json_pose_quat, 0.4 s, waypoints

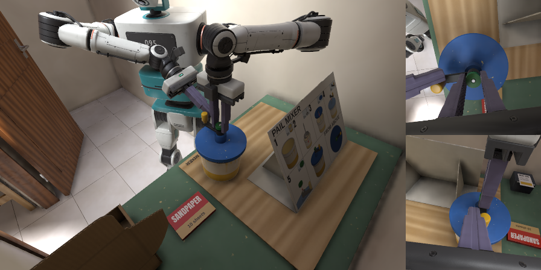R 305 270 235, 31 79 -53, 93 -37 0, 0. L 352 318 226, 0 0 -100, 44 90 0, 28. Camera 810 449 657, -66 -28 -70, -32 94 -7
{"right": {"position": [0.305, 0.270, 0.235], "rotation": [0.272, -0.725, -0.491, -0.400], "gripper": 0.000}, "left": {"position": [0.352, 0.318, 0.226], "rotation": [0.000, -0.224, -0.975, 0.001], "gripper": 0.028}}

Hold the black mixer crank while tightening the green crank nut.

{"right": {"position": [0.305, 0.271, 0.235], "rotation": [0.272, -0.727, -0.489, -0.398]}, "left": {"position": [0.352, 0.318, 0.227], "rotation": [0.001, -0.610, -0.793, 0.001], "gripper": 0.000}}
